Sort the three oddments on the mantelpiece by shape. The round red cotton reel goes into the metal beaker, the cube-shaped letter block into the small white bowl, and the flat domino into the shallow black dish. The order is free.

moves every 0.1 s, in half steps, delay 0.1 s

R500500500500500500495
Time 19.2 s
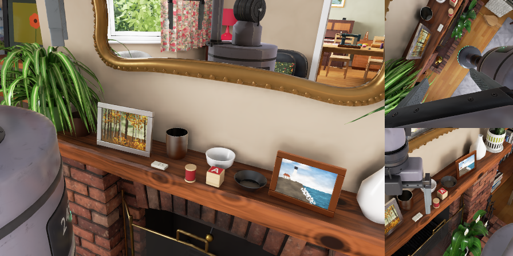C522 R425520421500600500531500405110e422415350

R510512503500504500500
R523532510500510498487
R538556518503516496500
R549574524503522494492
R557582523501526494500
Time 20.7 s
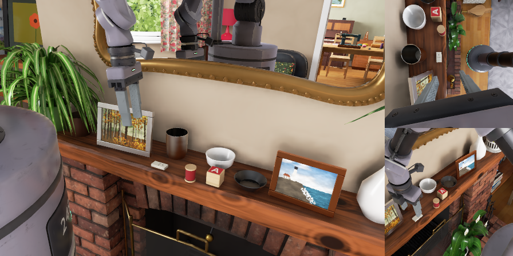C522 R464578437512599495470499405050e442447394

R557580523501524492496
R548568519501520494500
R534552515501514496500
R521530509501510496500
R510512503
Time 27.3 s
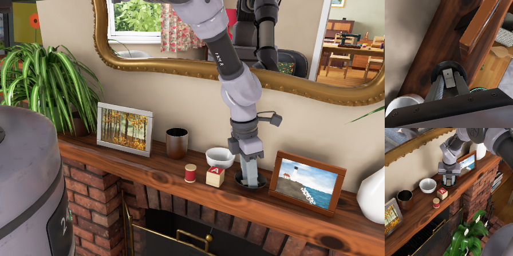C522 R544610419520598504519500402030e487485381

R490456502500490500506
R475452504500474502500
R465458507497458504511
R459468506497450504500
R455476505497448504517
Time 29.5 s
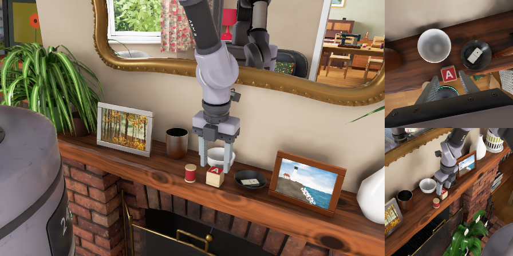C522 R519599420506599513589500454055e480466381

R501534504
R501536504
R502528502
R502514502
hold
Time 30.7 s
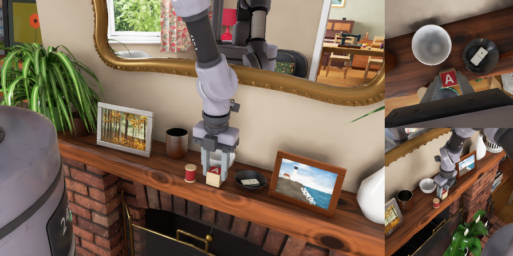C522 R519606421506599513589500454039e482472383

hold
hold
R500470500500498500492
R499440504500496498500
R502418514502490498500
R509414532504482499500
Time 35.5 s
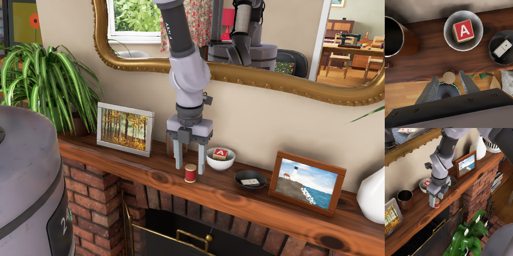C522 R502603424504599510593500463055e473466387

R500500500500500500471
hold
hold
hold
hold
hold
R500500500500500500493
R500500500500500500504
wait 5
R497474508502502498492
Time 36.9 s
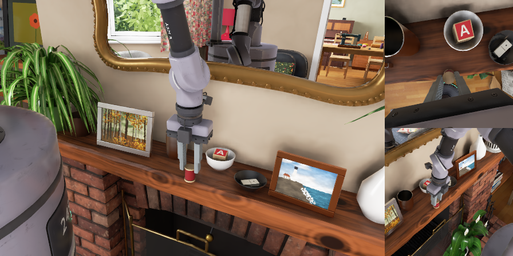C522 R502603424504599510593500463031e473466387

R489444517505506497500
R481424534511510496500
R474414551513514496500
R470418564511512496500
R466432578509508497500
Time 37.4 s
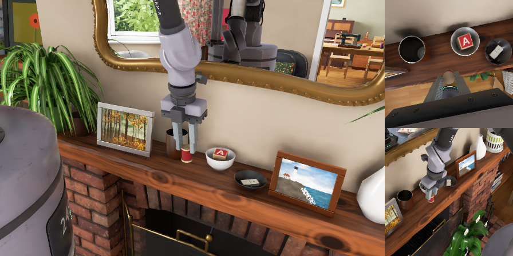C522 R497586433509598517589499455031e463451386

R468456592506506499500
R471480597504504499500
R480498582
R489506559
R496506530
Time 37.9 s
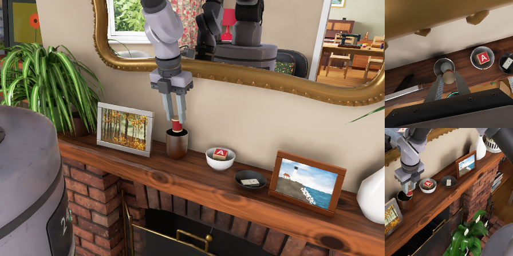C522 R490578455512597520587499451031e456455393

hold
R500500500502500500500
hold
hold
R502522502
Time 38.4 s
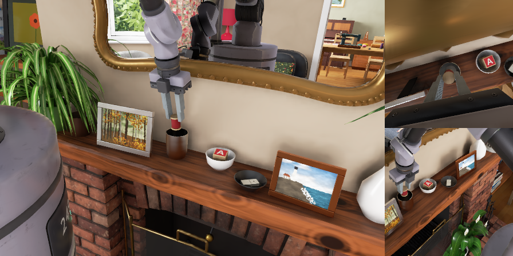C522 R490578457512597521587500451031e456455393

R504544503
R503552505
R503550507
R503542505
R502536502
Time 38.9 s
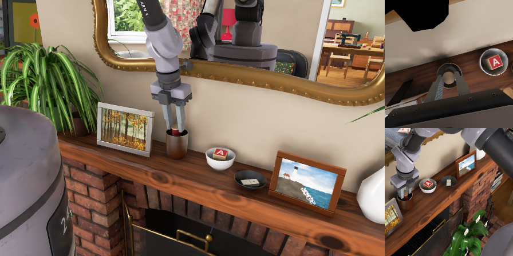C522 R490590459512597521587500452031e458465398

R501532504
R501528504500500500510
R502518502500500500503
hold
hold
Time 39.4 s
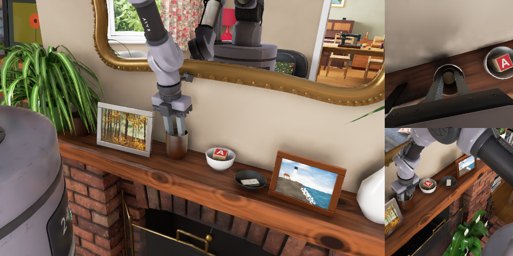C522 R491597459512597521587500451035e459470399

hold
hold
hold
hold
R498484498
R499468496
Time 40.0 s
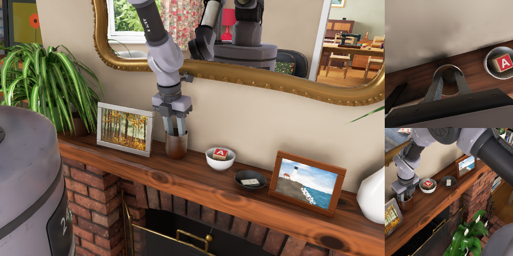C522 R491595459512597521587500451034e459468399

R497454493
R495444491500500500504
R489436482
R482432469500500500540
R478430458500500500540
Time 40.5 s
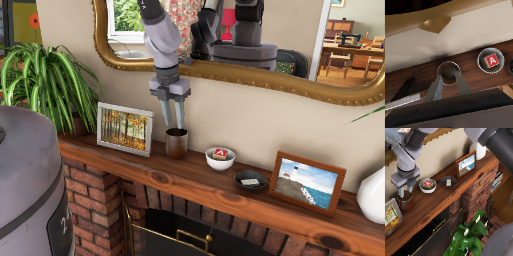C522 R488580455512597522587500452034e455454393

R478432456498500502540
R481448463498500502540
R484466471498500502537
R492484485
hold
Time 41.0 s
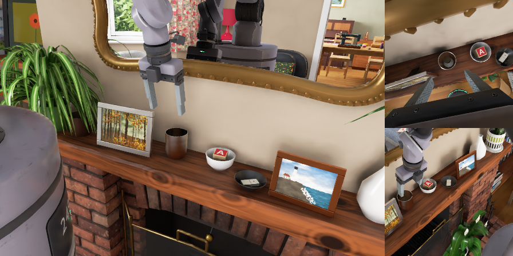C522 R484567446512597522588500452105e451441385

R500500500
R500500500
hold
hold
hold
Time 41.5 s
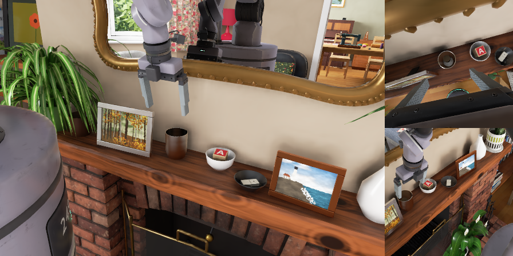C522 R484567446512597521588500452110e451442385

hold
hold
hold
hold
hold
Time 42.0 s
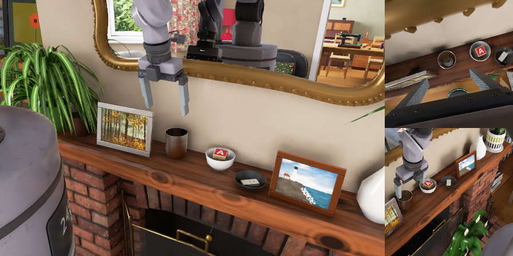C522 R484568446511597521588500452110e451442385

hold
hold
hold
hold
hold
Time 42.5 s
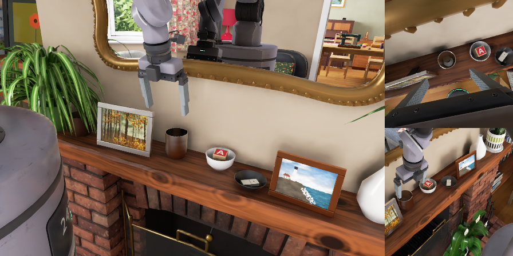C522 R484568446511597521588500452110e451442385

done
